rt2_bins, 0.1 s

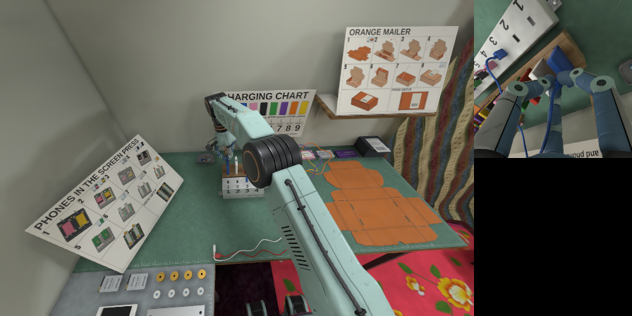R 599 175 152, -12 -13 -98, 95 28 -15, 1, tips 0 -4 146, 14 7 143, -3 5 146. Base. Camera 54 200 695, 70 -8 -71, -12 -99 0

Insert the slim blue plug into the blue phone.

0 128 128 128 126 128 130 205 128 128 128 128 128 128 128 128 128 128 128 128
